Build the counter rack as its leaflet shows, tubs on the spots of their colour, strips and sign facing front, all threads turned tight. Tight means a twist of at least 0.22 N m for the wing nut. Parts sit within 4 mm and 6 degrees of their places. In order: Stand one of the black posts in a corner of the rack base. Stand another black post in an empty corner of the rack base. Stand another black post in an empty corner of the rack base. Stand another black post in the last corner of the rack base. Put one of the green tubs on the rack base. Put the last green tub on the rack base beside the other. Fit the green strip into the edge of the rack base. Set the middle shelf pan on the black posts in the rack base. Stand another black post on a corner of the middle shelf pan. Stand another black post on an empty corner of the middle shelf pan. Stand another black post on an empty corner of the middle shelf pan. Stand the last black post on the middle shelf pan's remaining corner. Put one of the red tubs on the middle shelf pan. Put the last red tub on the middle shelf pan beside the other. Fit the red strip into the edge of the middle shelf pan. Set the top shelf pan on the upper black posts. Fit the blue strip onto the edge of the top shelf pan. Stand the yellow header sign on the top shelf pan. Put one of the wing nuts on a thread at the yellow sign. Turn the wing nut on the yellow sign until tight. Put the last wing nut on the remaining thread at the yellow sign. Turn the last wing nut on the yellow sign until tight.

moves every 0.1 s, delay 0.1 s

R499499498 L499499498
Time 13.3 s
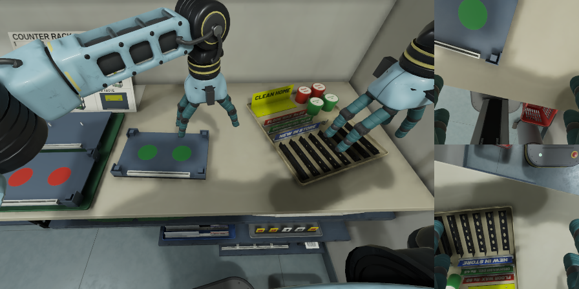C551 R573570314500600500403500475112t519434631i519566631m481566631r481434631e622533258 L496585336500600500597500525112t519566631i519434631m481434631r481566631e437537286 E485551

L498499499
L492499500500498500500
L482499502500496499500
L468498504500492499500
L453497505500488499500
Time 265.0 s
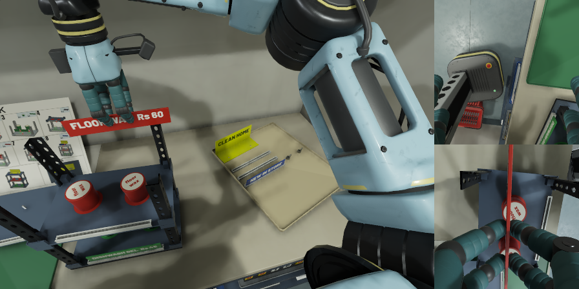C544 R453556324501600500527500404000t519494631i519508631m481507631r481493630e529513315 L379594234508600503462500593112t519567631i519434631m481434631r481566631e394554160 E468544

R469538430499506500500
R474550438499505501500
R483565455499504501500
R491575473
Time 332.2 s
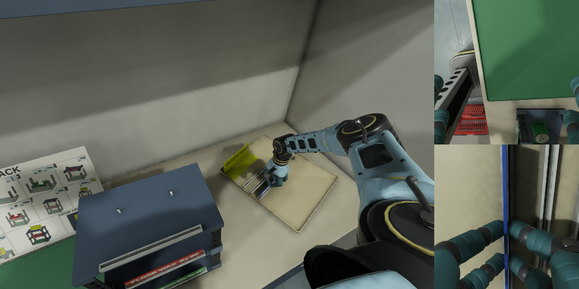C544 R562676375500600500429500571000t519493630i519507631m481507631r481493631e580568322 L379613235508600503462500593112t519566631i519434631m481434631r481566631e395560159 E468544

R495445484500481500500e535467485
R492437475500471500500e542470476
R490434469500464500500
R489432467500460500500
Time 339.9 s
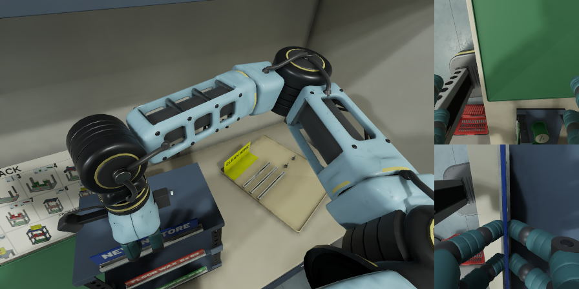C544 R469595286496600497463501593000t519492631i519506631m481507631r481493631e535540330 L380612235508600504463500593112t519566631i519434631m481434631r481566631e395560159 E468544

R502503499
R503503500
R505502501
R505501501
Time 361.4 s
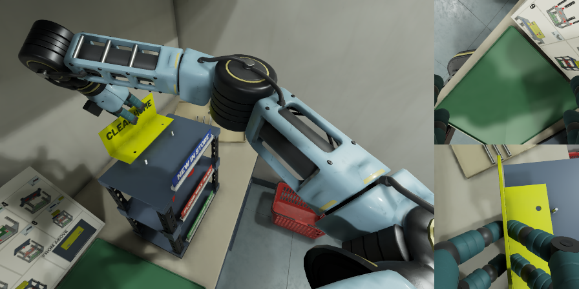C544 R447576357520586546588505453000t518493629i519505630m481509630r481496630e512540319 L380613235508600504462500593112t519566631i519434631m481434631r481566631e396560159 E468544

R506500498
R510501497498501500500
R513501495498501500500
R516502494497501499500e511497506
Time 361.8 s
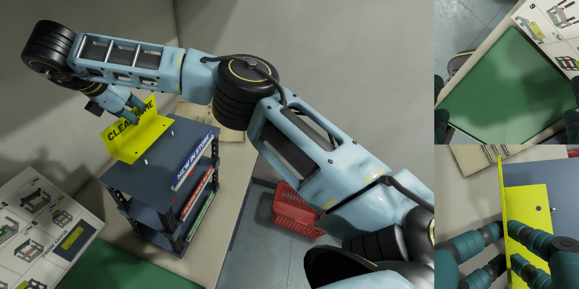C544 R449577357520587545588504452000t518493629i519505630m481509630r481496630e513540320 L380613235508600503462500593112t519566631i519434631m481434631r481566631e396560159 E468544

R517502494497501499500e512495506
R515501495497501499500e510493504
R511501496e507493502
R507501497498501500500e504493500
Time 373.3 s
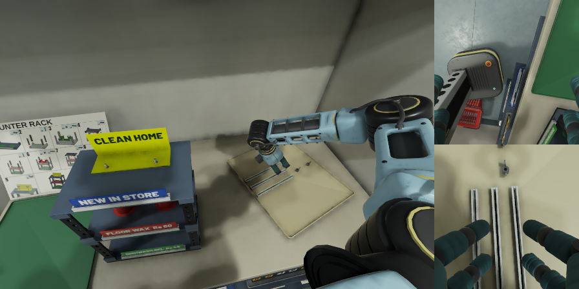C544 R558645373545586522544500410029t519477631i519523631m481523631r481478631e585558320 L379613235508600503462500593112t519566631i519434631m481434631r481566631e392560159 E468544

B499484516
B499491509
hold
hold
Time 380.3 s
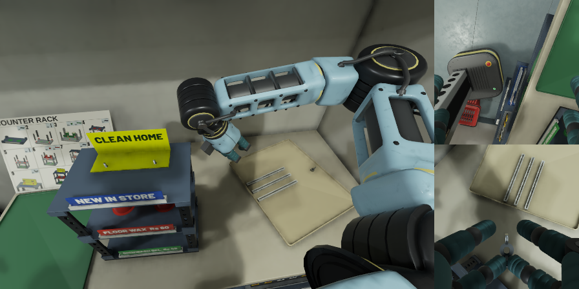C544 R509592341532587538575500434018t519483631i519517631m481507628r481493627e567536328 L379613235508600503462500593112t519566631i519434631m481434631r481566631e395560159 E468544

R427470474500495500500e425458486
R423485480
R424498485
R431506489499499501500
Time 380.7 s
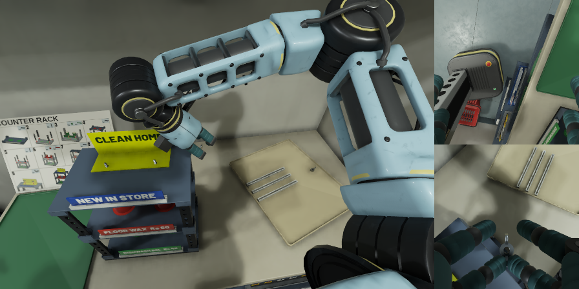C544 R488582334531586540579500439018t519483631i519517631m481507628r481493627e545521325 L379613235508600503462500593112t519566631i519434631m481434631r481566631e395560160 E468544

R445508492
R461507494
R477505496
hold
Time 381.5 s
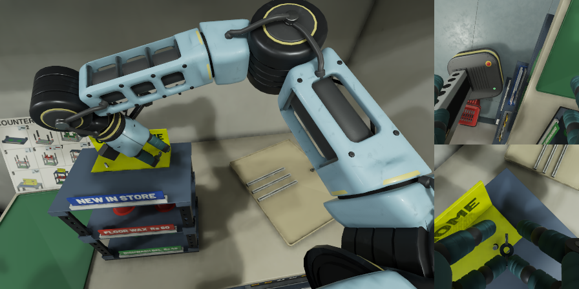C544 R466584331530587540579500439018t519483631i519517631m481507628r481493627e524524320 L380613235508600504462500593112t519566631i519434631m481434631r481566631e395560159 E468544

R500500500501499500500
R499501501
R497502502502499499500
R496502503503499498500
R495502503503499498500
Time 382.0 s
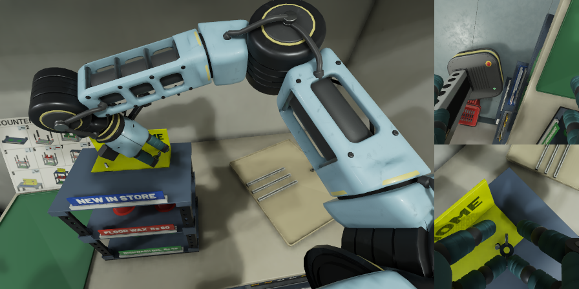C544 R465584331530586541580500440018t519483631i519517631m481507628r481493627e523524320 L380613235508600504462500593112t519566631i519434631m481434631r481566631e395560159 E468544

R495502503503499498500
R496502503503500498500
R498502502
R500503501
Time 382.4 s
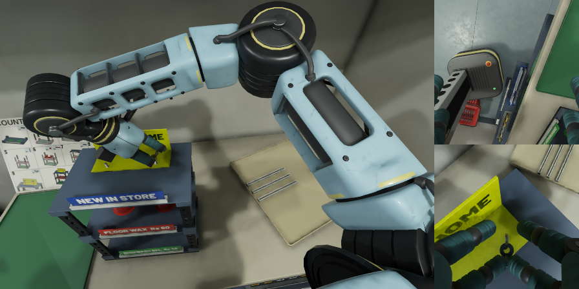C544 R463585333532584543580500440018t519483631i519517631m481507628r481493627e520524319 L380613235508600503462500593112t519566631i519434631m481434631r481566631e396560159 E468544

R501503500
R502504500
R502504500
R502505500
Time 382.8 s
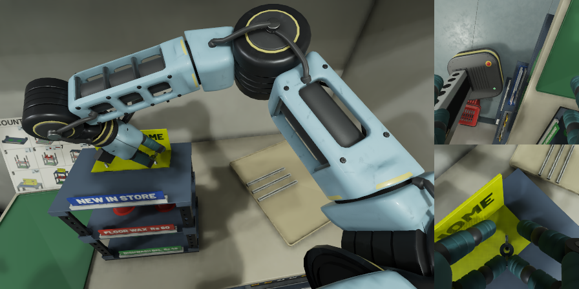C544 R463586333533583544580500440018t519483631i519517631m481507628r481493627e519525319 L380613235508600503462500593112t519566631i519434631m481434631r481566631e396560159 E468544

R502506500
R502507500
hold
R502503499
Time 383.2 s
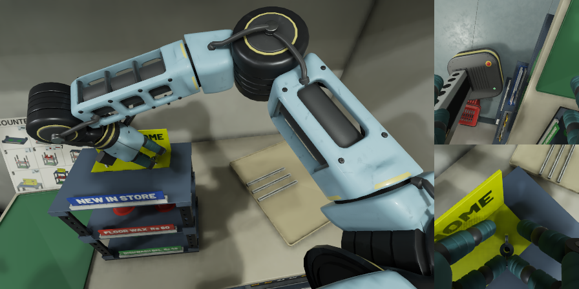C544 R463588333533583544580500440018t519483631i519517631m481507628r481493627e519526319 L380613235508600504462500593112t519566631i519434631m481434631r481566631e396560159 E468544

hold
hold
hold
R501500500
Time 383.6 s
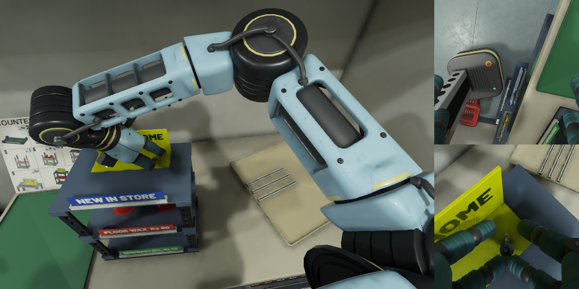C544 R463589333533583544580500440018t519483631i519517631m481507628r481493627e519526319 L380613235508600503463500593112t519566631i519434631m481434631r481566631e395560159 E468544

hold
Rm500495498r500505498
Rm500501500r500499500
Rt500497500i500503500m500502500r500498500
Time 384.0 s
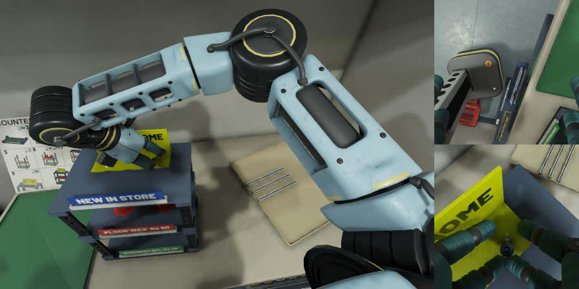C544 R463589333533583544580500440018t519483631i519517631m481508628r481493628e519526319 L380613235508600503462500593112t519566631i519434631m481434631r481566631e395560159 E468544

Rt500495500i500505500m500504500r500496500
Ri500503500r500496500
hold
Rm500507502r500493502
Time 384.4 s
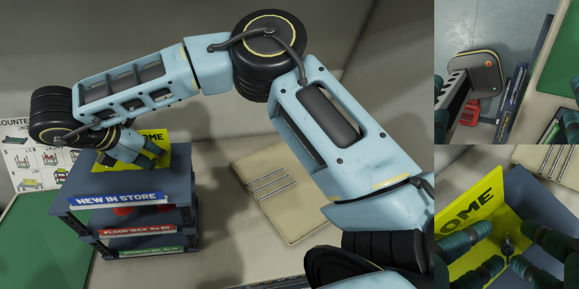C544 R462589333533583544580500440026t519479631i519521631m481511628r481489628e519526319 L380613235508600504462500593112t519566631i519434631m481434631r481566631e396560159 E468544

Ri500501500m500508502r500492502
Rm500507502r500493502
Rt500501500m500505502r500495502
R502495499500499500500m500503501
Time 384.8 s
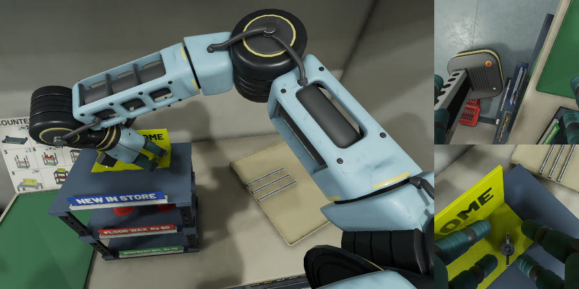C544 R462589333533583544580500440027t519478631i519521631m481518630r481482630e519526319 L380613235508600503462500593112t519566631i519434631m481434631r481566631e396560159 E468544

R502488499500498500500r500498501
R503484499498493501500
R504485499496486501500m500501500r500499500
R505489500493477501500
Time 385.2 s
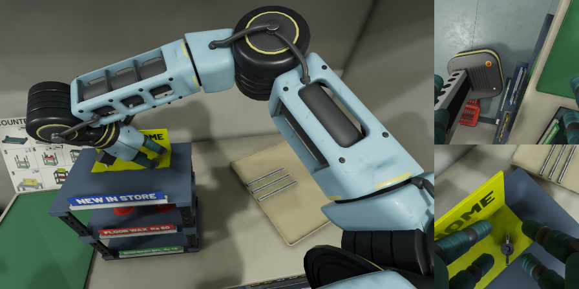C544 R463587333532584545581500442027t519479631i519522631m481521631r481480631e520525319 L380613235508600503462500593112t519566631i519434631m481434631r481566631e396560159 E468544

R506494500491469501500
R506497500490464501500
R506499500489462500500
R506500500489461498500
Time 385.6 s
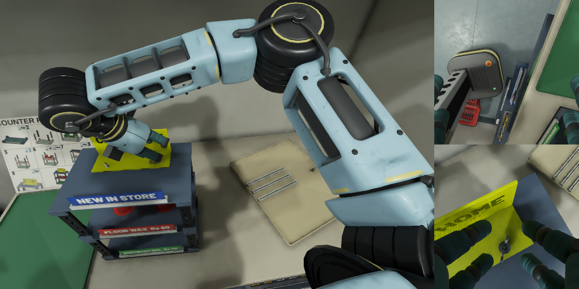C544 R463584333519588545594497467027t519479631i519522631m481521631r481479631e528524322 L380613235508600504462500593112t519566631i519434631m481434631r481566631e396560159 E468544

R505500501490460497500e529504509
R505500501490460496500e526505508
R505500501490460495500e524506507
R505500500491460494500
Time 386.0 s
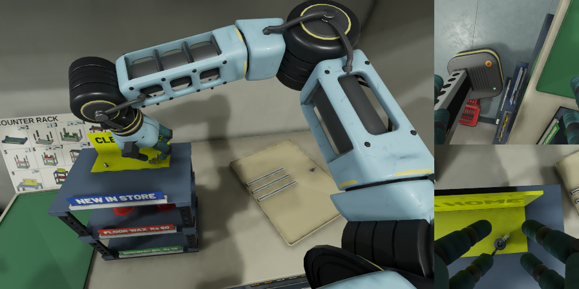C544 R464584333503592539599493508027t519479631i519522631m481521631r481479631e537525325 L380613235508600504463500593112t519566631i519434631m481434631r481566631e395560159 E468544

R505500500492460493500
R505500500493460492500
R505500500494461491500
R504500501495461491500
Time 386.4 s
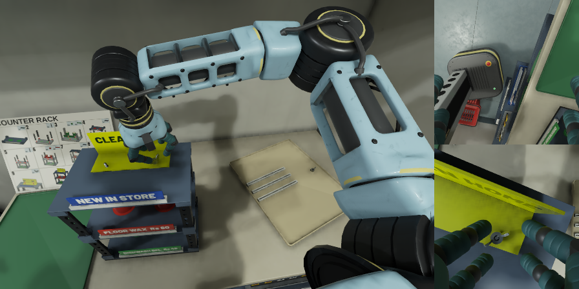C544 R465585333495596529584488554027t519479631i519522631m481521631r481479631e544528327 L380613235508600504462500593112t519566631i519434631m481434631r481566631e395560159 E468544

R504501501496461490500
R504501500497460490500
R504500500498460489500
R504501500499460489500
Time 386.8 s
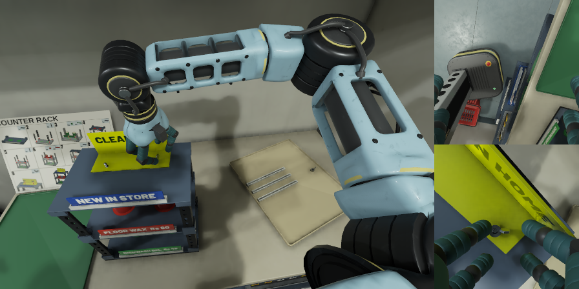C544 R465585333495597523558484580027t519479631i519522631m481521631r481479631e545529328 L380613235508600504462500593112t519566631i519434631m481434631r481566631e395560159 E468544

R504501500500460489500e498500500
R504501500501462490500
R504500500502466491500
R504500499502472493500
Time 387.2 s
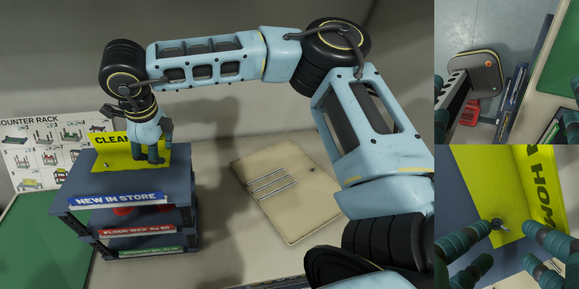C544 R466585333497598521513480597027t519479631i519522631m481521631r481479631e544530328 L380613235508600503462500593112t519566631i519434631m481434631r481566631e395560159 E468544

R503500499502479495500
R503500499502486497500
hold
hold
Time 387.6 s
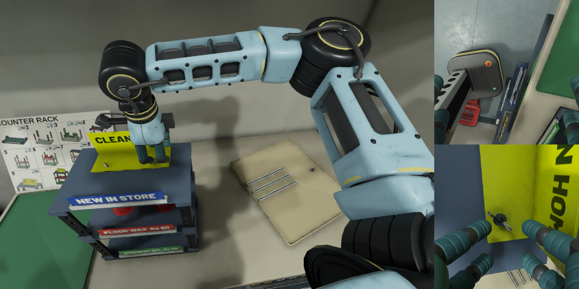C544 R467586333498597522491478597027t519479631i519522631m481521631r481479631e544530328 L380613235508600503462500593112t519566631i519434631m481434631r481566631e395560159 E468544

R502499500
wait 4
R502500500
R503500500
hold
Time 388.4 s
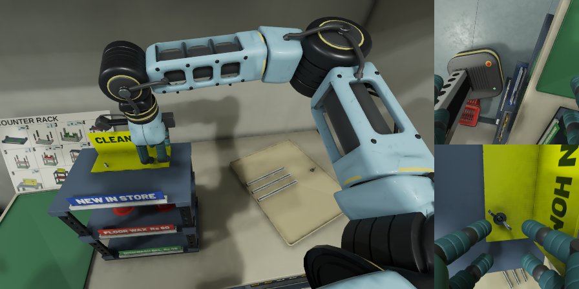C544 R467586333498597523488477597027t519479631i519522631m481521631r481479631e544530328 L380613235508600503462500593112t519566631i519434631m481434631r481566631e395560159 E468544

hold
hold
R502500499t500502500i500499500m500499500r500501500
R502505498t500505500i500496500m500495500r500505500
R502511497499501500500
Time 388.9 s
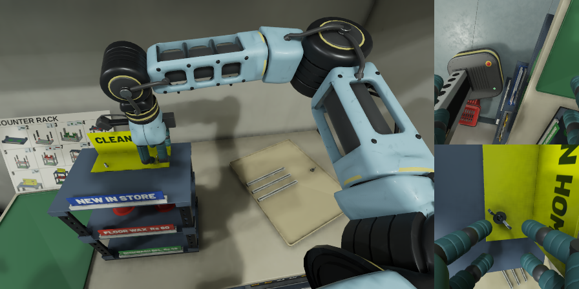C544 R467586333498597523488477597025t519480631i519521631m481521631r481479631e545530328 L380613235508600503462500593112t519566631i519434631m481434631r481566631e395560159 E468544

R502515497i500496500m500496500
R502517498499503500500t500503499i500496499m500496499r500504499
R502514497496513502500t500506497i500491497m500491497r500508497
R501510496492526504500t500499500i500499500m500499500r500500501
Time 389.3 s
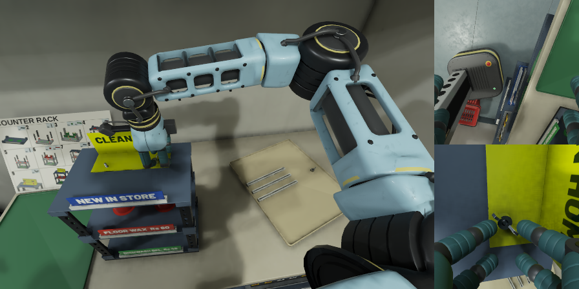C544 R467590333499598522490478597015t519485631i519516630m481516631r481484630e544531329 L380613235508600504462500593112t519566631i519434631m481434631r481566631e395560159 E468544

R500505494488545506500t500498501i500501501m500502501r500498501
R499503492486560507500e495502500
R497502491486571507500t500498501i500501501
R495501491488576505500
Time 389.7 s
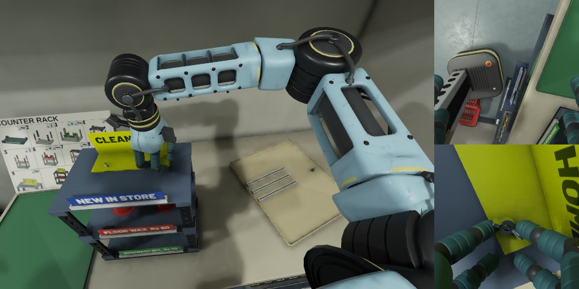C544 R467592331500599511535490593016t519484631i519516631m481515631r481484631e544533329 L380613235508600503462500593112t519566631i519434631m481434631r481566631e395560159 E468544

R493500492490578504500
R492500493493579502500
R490500495496579501500e488493496
R490500497498579500500t500501500
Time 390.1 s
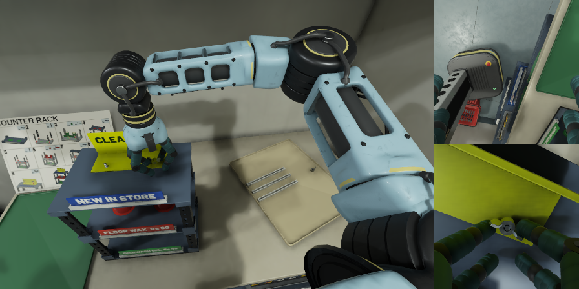C544 R464592328500600500592500538018t518483632i519517631m481516631r481484631e541533329 L380613235508600503462500593112t519566631i519434631m481434631r481566631e395560159 E468544

R489500499501579501500i500499500
R490499501504579502500
R491499503507579504500
R492499505509579505500t500501499e489483491
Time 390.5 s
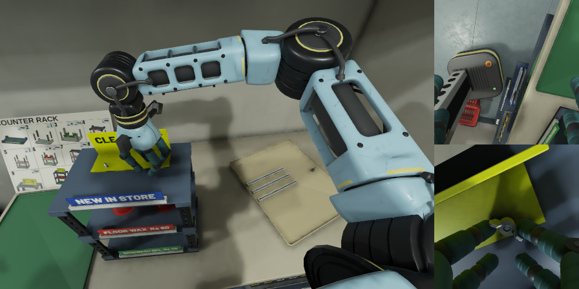C544 R460592328500600502591501458018t518483632i519517631m481516631r481484631e538530327 L380613235508600503462500593112t519566631i519434631m481434631r481566631e395560159 E468544

R494498507511579508500t500502499i500499500
R496498508513577510500i500499500
R498497507516567513500
R500497505517552512500i500499500
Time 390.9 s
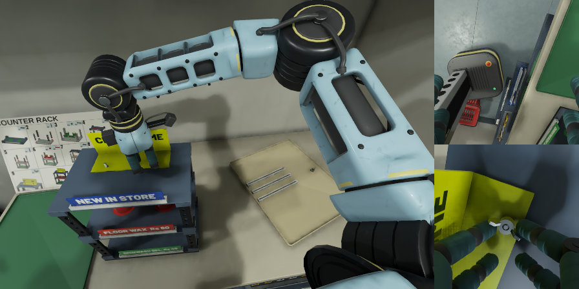C544 R458592331498599515531515406017t518483631i519516631m481516631r481484631e535525324 L380613235508600503462500593112t519566631i519434631m481434631r481566631e395560159 E468544

R501496502508524506500
R501495499497495499500
R503493496488466492500t501502499
R504491494485445489500
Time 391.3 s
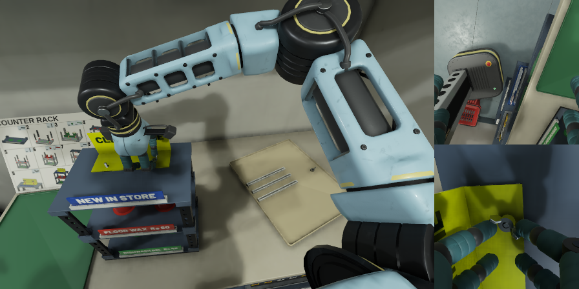C544 R458591332498597523506523403016t518484631i519516631m481516631r481484631e534521323 L380613235508600504462500593112t519566631i519434631m481434631r481566631e395560159 E468544

R507490492486431489500t501500500
R509491491487423491500t500499501e507514508
R511492492489419494500e509513507
R512494494491417496500
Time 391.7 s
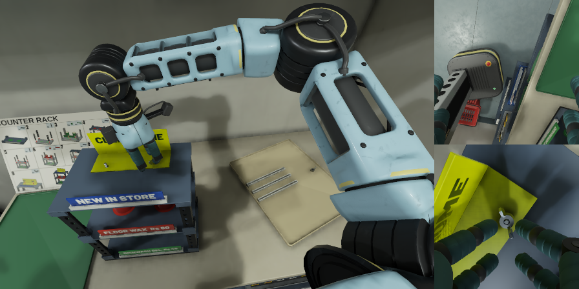C544 R460588329499600505577504436015t519484631i519516631m481516631r481484631e537526326 L380613235508600504463500593112t519566631i519434631m481434631r481566631e395560159 E468544

R514496496494417498500
R515498498497417499500i500501500
R515499501500417500500
R514499503503417499500e511507504
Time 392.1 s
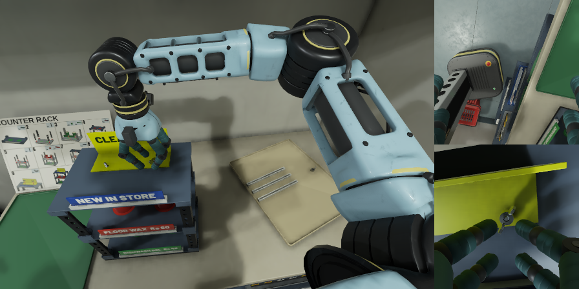C544 R463587328500600500600500506016t519484631i519516631m481516631r481484631e539529327 L380613235508600504462500593112t519566631i519434631m481434631r481566631e395560159 E468544

R513500505506417498500e510504503
R511499507509417497500
R509499508512418495500
R507500509514422493500
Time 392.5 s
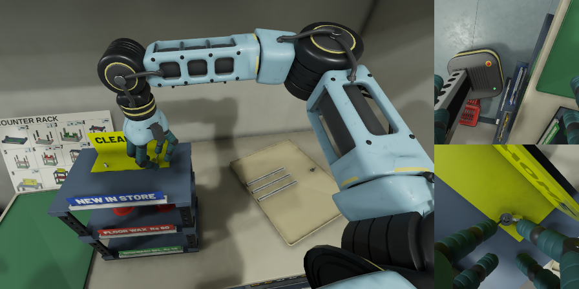C544 R466587330500600506559495580016t519484631i519517631m481516631r481484631e543532328 L380613235508600503463500593112t519566631i519434631m481434631r481566631e395560159 E468544

R505507508516434492500
R503515506514452493500
R502516501506482497500
R501512498496511502500e499504501
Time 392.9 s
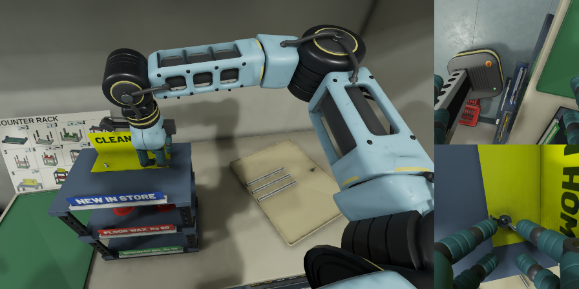C544 R467590332499598521496479598016t519484631i519517631m481516631r481484631e544533329 L380613235508600503462500593112t519566631i519434631m481434631r481566631e395560159 E468544

R500507495489540506500i500499500e498504501
R499504492485560508500e496502500
R497502491485572507500i500499499
R495501491487577505500t499500500
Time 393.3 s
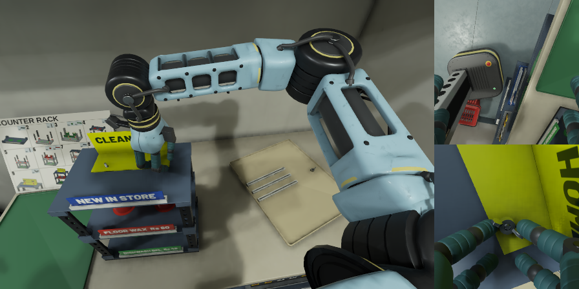C544 R466592330500600509543492590017t519484631i519517632m481516631r481484631e543534329 L380613235508600504462500593112t519566631i519434631m481434631r481566631e395560159 E468544

R493500492490578503500i500498499
R492500493493579502500
R490500495496579501500t500500499
R490500497499580501500e488492496
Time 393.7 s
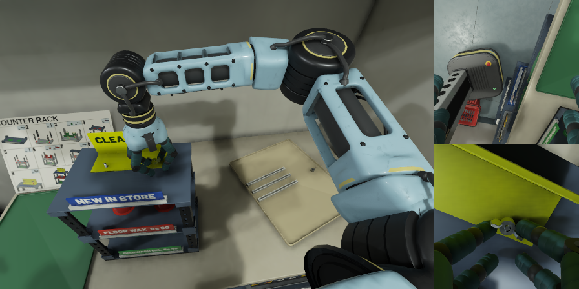C544 R464592328500600501592500540017t518484631i519517631m481516631r481484631e541534329 L380613235508600503462500593112t519566631i519434631m481434631r481566631e395560159 E468544

R489500499501580501500e487488494
R490499501504580502500
R491499503506580504500m500499500r500501500
R492499505509580505500t501503499i500494498m500493498r500506498
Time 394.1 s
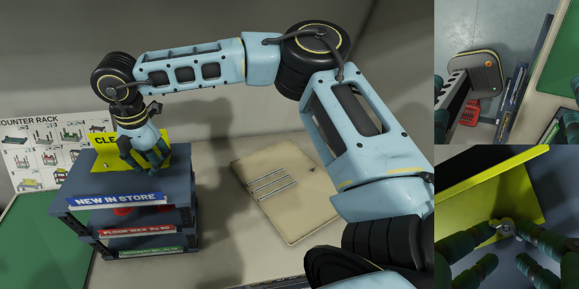C544 R460592328499600503586502449017t518483631i519516631m481516631r481484631e537530327 L380613235508600503462500593112t519566631i519434631m481434631r481566631e395560159 E468544

R494498507511579508500t501505498i500491497m500491497r500509497
R495498508513577511500i500492497
R498497507516567513500i500495499r500504499
R500496505517552512500t500502500i500497499m500500501r500500501
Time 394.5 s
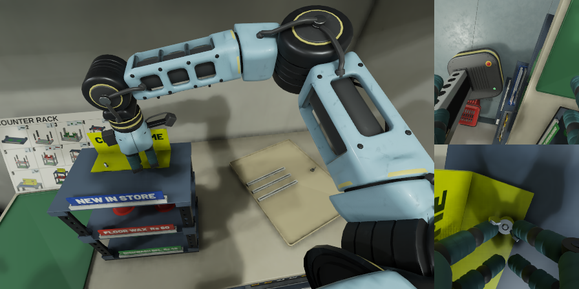C544 R458592331498599515531515406011t519485630i519513630m481508629r481492629e535526325 L380613235508600503462500593112t519566631i519434631m481434631r481566631e395560159 E468544

R501495502508524506500t500501500i500498500m500502501r500498501
R501495500498499499500i500499500m500504501r500497501
R502496499493488497500t500500501i501500500m500504501r500496501e499502501
R502498499493489497500e499503501
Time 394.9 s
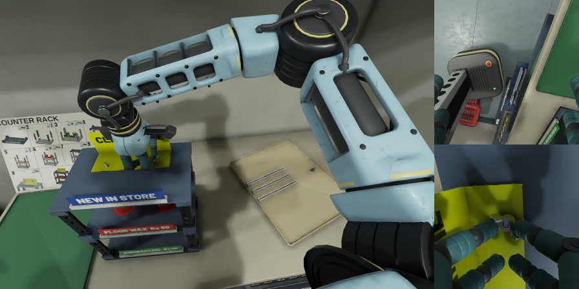C544 R458591332498597524504524403012t519485630i519513630m481510629r481490629e535523324 L380613235508600504462500593112t519566631i519434631m481434631r481566631e396560159 E468544

hold
Rt500499500i500503501m500504501r500496501
Rm500504501r500496501
hold
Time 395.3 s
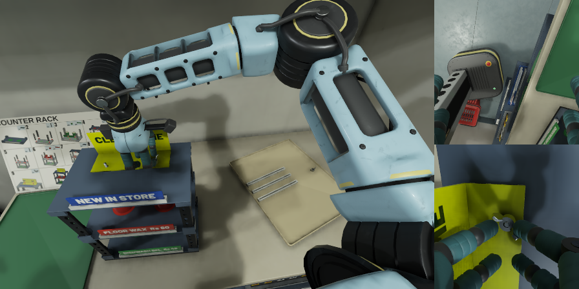C544 R458590332498598519511519402013t519485631i519514631m481513630r481486630e535523324 L380613235508600503463500593112t519566631i519434631m481434631r481566631e395560159 E468544

Ri500501500
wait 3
R502500500
hold
hold
R502497498496478496500
R503493496492455493500
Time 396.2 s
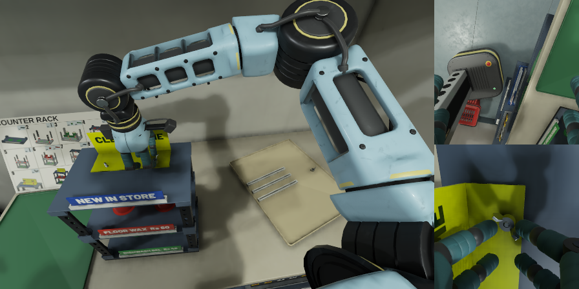C544 R458591332498598519512519402015t519484631i519516631m481516631r481484631e535523324 L380613235508600504462500593112t519566631i519434631m481434631r481566631e395560159 E468544

R505491494489435491500
R508490493488424492500
R511492493490420494500
R513494493492418496500
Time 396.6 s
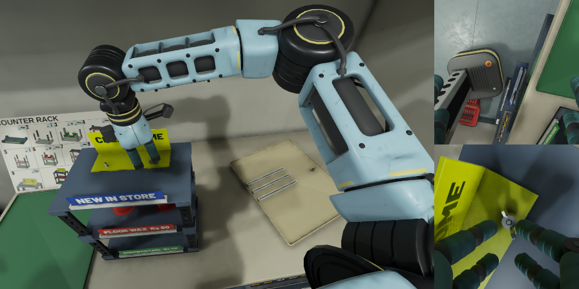C544 R459589330499600509561507421015t519484631i519516631m481516631r481484631e536527326 L380613235508600504462500593112t519566631i519434631m481434631r481566631e395560159 E468544

R514496495495417497500e510511506
R515498497497417498500e510509505
R515499500500417499500e510507504
R514500502502417499500
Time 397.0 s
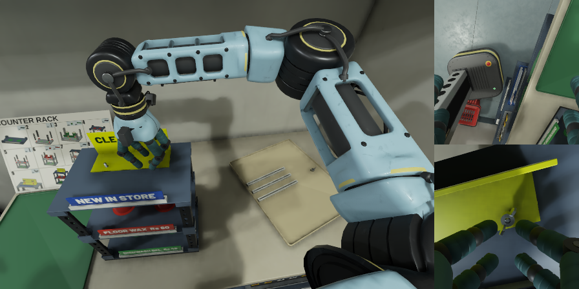C544 R462587328500600501600500496015t519484631i519516631m481516631r481484631e539530328 L380613235508600504463500593112t519566631i519434631m481434631r481566631e395560159 E468544

R513500505506417498500
R512500507509417497500
R510499508512418495500
R508500509514422493500e506498500
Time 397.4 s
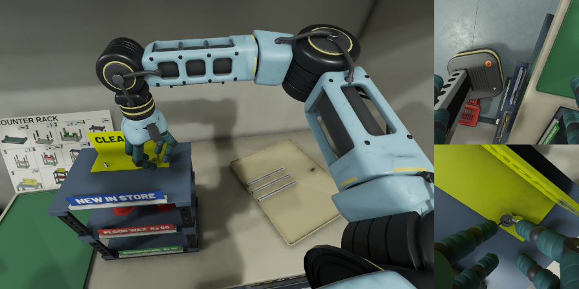C544 R466587329500600505568496574015t519484631i519516631m481516631r481484631e542533329 L380613235508600504462500593112t519566631i519434631m481434631r481566631e395560159 E468544

R505507507515434492500e503499500
R503513505514451493500
R502515501506481497500
R502512498496511502500
